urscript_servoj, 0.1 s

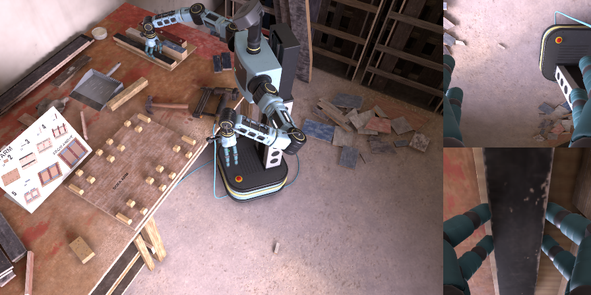R joints 90 66 -107 54 101 -76 127, 490 -571 839, 0 0 -100, -77 -64 0, 43, tips 19 -29 130, 19 30 131, -19 30 131, -19 -29 131. L joints -63 79 91 123 101 -115 115, 310 422 1043, 0 0 -100, 0 -100 0, 112, tips 19 66 131, 19 -66 131, -19 -66 131, -19 66 131. Torso joints 650. Base. Camera 589 1332 2382, -16 -57 -81, -96 28 -1
servoj([1.5650, 1.1536, -1.8695, 0.9406, 1.7553, -1.3209, 2.2174]) # right
rq_move(157) # right
set_thumb([0.019, -0.029, 0.130]) # right
set_index([0.019, 0.030, 0.131]) # right
set_middle([-0.019, 0.030, 0.131]) # right
set_ring([-0.019, -0.029, 0.131]) # right
servoj([-1.1062, 1.3815, 1.5886, 2.1477, 1.7700, -2.0132, 2.0022]) # left
rq_move(0) # left
set_thumb([0.019, 0.066, 0.131]) # left
set_index([0.019, -0.066, 0.131]) # left
set_middle([-0.019, -0.066, 0.131]) # left
set_ring([-0.019, 0.066, 0.131]) # left
set_torso([0.650])
set_base([0.000, 0.000, 0.0000])

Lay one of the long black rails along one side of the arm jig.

servoj([1.5741, 1.1597, -1.8682, 0.9485, 1.7505, -1.3280, 2.2210]) # right
rq_move(191) # right
set_thumb([0.019, 0.003, 0.116]) # right
set_index([0.019, -0.019, 0.103]) # right
set_middle([-0.019, -0.019, 0.104]) # right
set_ring([-0.019, 0.018, 0.104]) # right
set_base([0.000, 0.000, -0.0001])
